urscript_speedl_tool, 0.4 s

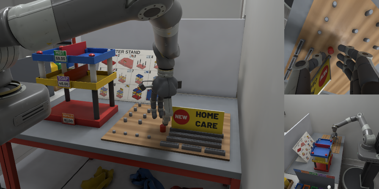R 80 416 922, -2 100 7, -19 -8 98, 35, tips 0 -30 176, 30 28 178, 0 28 178, -30 28 178. Base. Camera 491, 0 33 94, 100 1 0

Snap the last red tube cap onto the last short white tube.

speedl(in_tool([0.003, -0.007, 0.080, 0.00, -0.02, -0.02]), a=5)
rq_move(197)
set_thumb([0.000, 0.000, 0.000])
set_index([0.000, 0.000, 0.000])
set_middle([0.000, 0.000, 0.000])
set_ring([0.000, 0.000, 0.000])
set_base([0.000, 0.000, 0.000])
